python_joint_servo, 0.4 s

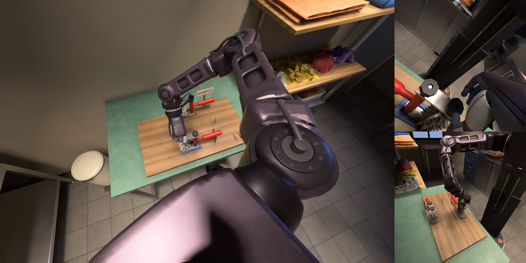R joints 84 46 -119 100 119 -69 -116, 349 -166 160, 0 1 -100, -91 42 0, 21, tips 14 16 90, 14 62 92, 5 37 62, -8 34 56, -18 33 50. Torso joints 807. Base. Head -39 62. Camera 102 -44 710, 37 -30 -88, -64 -77 0
arm.servo_j([1.466, 0.796, -2.073, 1.738, 2.070, -1.205, -2.018])
arm.gripper.move(0.021)
arm.move_thumb(0.014, 0.016, 0.090)
arm.move_index(0.014, 0.062, 0.092)
arm.move_middle(0.005, 0.037, 0.062)
arm.move_ring(-0.008, 0.034, 0.056)
arm.move_little(-0.018, 0.033, 0.050)
torso.move(0.807)
base.move(0.000, 0.000, 0.000)
head.move(-0.688, 1.075)

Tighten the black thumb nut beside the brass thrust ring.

arm.servo_j([1.603, 0.507, -2.310, 1.769, 1.927, -1.341, -2.492])
arm.move_thumb(0.013, 0.016, 0.091)
